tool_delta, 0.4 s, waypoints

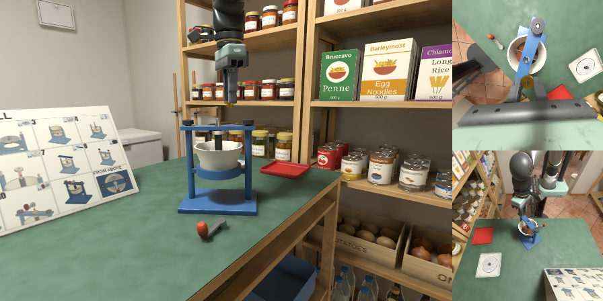R 10 9 632, 0 100 0, -29 0 96, 25. Base. Camera 292, 0 22 97, 100 2 0

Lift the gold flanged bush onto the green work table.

R417501542500500518490 B500500500
